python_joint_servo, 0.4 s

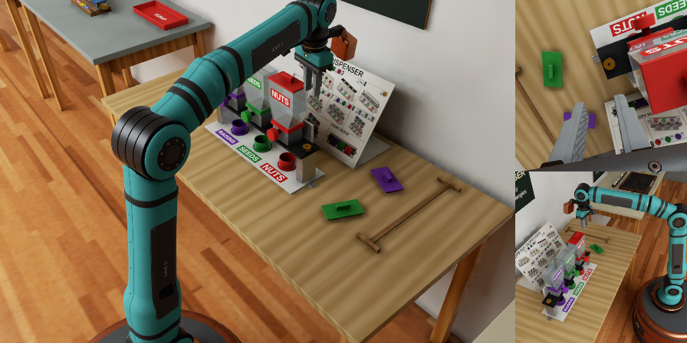R joints -16 6 79 0 94 19, 691 178 350, 0 0 -100, 6 100 0, 29. Base. Camera -52 -683 1000, 41 65 -64, 82 -56 -4
arm.servo_j([-0.275, 0.107, 1.381, 0.003, 1.648, 0.335])
arm.gripper.move(0.029)
base.move(0.000, 0.000, 0.000)

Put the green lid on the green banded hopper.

arm.servo_j([-0.183, 0.071, 1.590, -0.003, 1.474, 0.366])
